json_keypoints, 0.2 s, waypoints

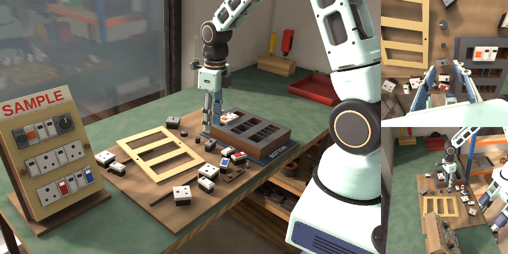R 457 -146 111, -1 0 -100, 8 -100 0, 54. Base. Camera -5 668 611, 48 -73 -49, -83 -56 2
{"arm": {"points": [457.8, -146.6, 230.8, 454.0, -109.5, 110.9, 460.1, -183.1, 110.7]}, "base": [0.0, 0.0, 0.000]}

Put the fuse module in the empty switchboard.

{"arm": {"points": [458.0, -138.1, 222.8, 456.8, -100.7, 102.9, 457.8, -174.7, 102.7]}, "base": [-0.1, -0.2, 0.000]}
